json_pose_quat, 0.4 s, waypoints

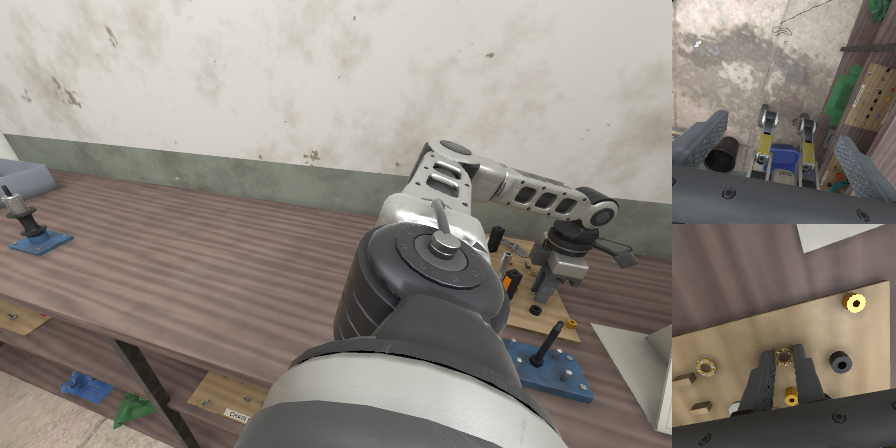R -250 -613 22, 0 0 -100, 10 100 0, 20. L 452 108 357, 0 0 -100, 0 -100 0, 110. Base. Head -74 32. Camera 64 -87 455, 23 -82 -52, -96 -27 0
{"right": {"position": [-0.250, -0.613, 0.022], "rotation": [0.002, 0.050, 0.999, -0.001], "gripper": 0.020}, "left": {"position": [0.452, 0.108, 0.357], "rotation": [0.000, 1.000, 0.001, 0.000], "gripper": 0.110}, "base": [0.000, 0.000, 0.000], "head": [-1.299, 0.550]}

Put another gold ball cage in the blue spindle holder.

{"right": {"position": [-0.241, -0.611, 0.061], "gripper": 0.010}, "head": [-1.297, 0.550]}
